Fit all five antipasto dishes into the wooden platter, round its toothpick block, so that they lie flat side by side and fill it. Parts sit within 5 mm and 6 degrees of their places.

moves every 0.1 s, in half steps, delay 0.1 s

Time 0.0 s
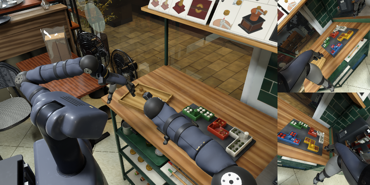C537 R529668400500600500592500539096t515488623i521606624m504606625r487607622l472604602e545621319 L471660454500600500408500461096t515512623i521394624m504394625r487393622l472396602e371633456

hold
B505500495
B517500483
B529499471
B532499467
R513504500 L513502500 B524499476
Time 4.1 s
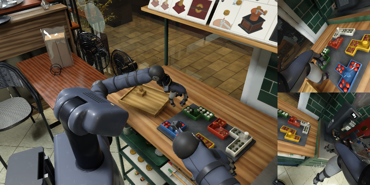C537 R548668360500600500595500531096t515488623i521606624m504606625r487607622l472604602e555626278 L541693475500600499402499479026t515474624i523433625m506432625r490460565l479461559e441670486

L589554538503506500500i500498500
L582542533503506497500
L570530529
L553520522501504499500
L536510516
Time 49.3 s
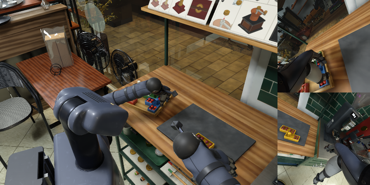C537 R549668360500600500595500531096t515488623i521606624m504606625r487607622l472604602e555626277 L524706494495600508446504416030t515475624i524430625m506431625r490459564l478460558e439691479

L559500381494542500500r500501501
L559500381494542500500
L559500381494542500500r500500501
L559500381494542500500
L559500381493542498500
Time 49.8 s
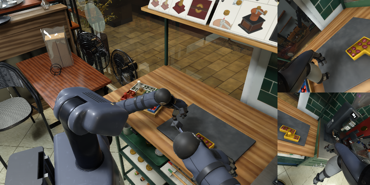C537 R549668360500600500595500531096t515488623i521606624m504606625r487607622l472604602e555626277 L541707462497600506418501442030t515475624i524430625m506431625r490460566l479461559e458699474

L559500384493542498500
L556500389493540498500e570510463
L547500403496534498500e559504467
L536500424496526498500
L523500454496516498500
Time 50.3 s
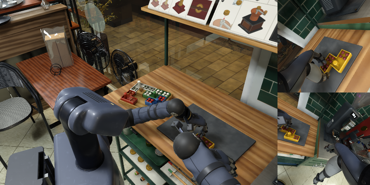C537 R549668360500600500595500531096t515488623i521606624m504606625r487607622l472604602e555626277 L556707432499600502403499476030t515475624i524430625m506431625r490460566l479461560e478702464

L512500478499508499500
L505500493499504499500
hold
hold
hold
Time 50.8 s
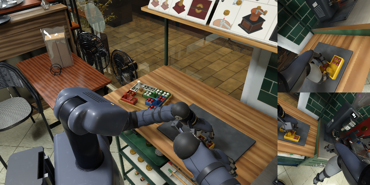C537 R549668360500600500595500531096t515488623i521606624m504606625r487607622l472604602e555626277 L559707425500600500401500484030t515475624i524430625m506431625r490460566l479461560e482703461

L497512500
L497524500
L500534500
L500540500t500496500i500504500m500504500
L500536500t500495500m500505500
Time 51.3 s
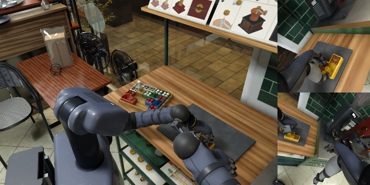C537 R549668360500600500595500531096t515488623i521606624m504606625r487607622l472604602e555626277 L559711425500600500401500484030t515475624i524430625m506431625r490460566l479461560e479705461

L499526501i500505500m500505500
L499512501t499496500i500505500m500505500
Lt499496500i500505500m500505500
Lt500496500i500505500m500505500
Lt500496500i500505500m500505500
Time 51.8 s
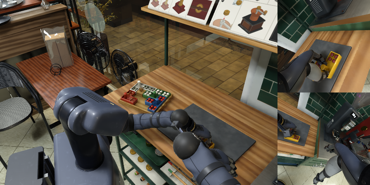C537 R549668360500600500595500531096t515488623i521606624m504606625r487607622l472604602e555626277 L559717425500600500401500484016t515469624i524438625m506439625r490460566l479461560e476707461

Lt500495500i500505500m500501500
Lt500497500i500501500
Lt501494498i499503499m500504498r500500499
Lt501488496i498506498m499508497r500500497l500500497
hold
Lt501488496i499508497m499508497r500500497l501500497
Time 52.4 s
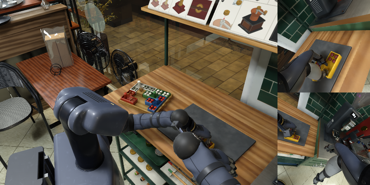C537 R549668360500600500595500531096t515488623i521606624m504606625r487607622l472604602e555626277 L559717425500600500401500484009t515465624i524441626m506442625r490460564l479460558e476707461

L500500500m500507497r500500497l501499498
L500498500l501499498
L500492500i499506498r500500497l500500498
L500482500l500500498
L500462500t501487496i498506498r500499497l500500498
L499448499r500499497l500499498
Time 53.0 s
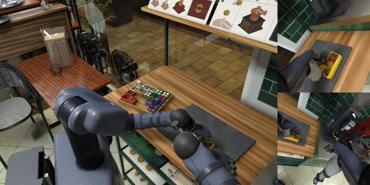C537 R549668360500600500595500531096t515488623i521606624m504606625r487607622l472604602e555626277 L559716426500600500401500484008t515465624i524442625m506442626r490460560l479460554e477707461

L500448500t501486495i498507497m499509496l500499498
L499458499t502484495i498508497r500499498
L500474500t502484494i498509497m500510495l500499499
Lr500498499
hold
